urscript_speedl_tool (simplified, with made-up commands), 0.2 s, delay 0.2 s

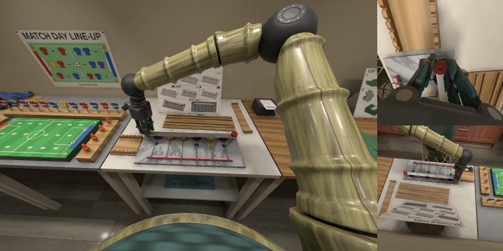R -213 431 468, 0 100 1, 42 0 91, 29. Camera 503, 0 65 76, 100 0 0

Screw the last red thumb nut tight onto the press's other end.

speedl(in_tool([0.000, 0.000, 0.000, 0.00, 0.00, 2.08]), a=5)
rq_move(197)
